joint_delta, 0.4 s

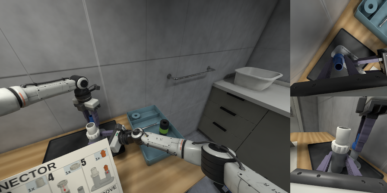R joints 59 -2 -89 55 -36 19 -86, 514 270 74, 16 94 -31, 99 -17 0, 51. L joints 94 34 -106 58 100 -80 3, 600 302 111, 0 0 -100, -33 -94 0, 45. Torso joints 377. Base. Camera 160 0 568, 85 0 -53, 0 -100 0

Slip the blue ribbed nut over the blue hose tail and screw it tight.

R501500500500500501500479 L489501523498484490021491 B500500500
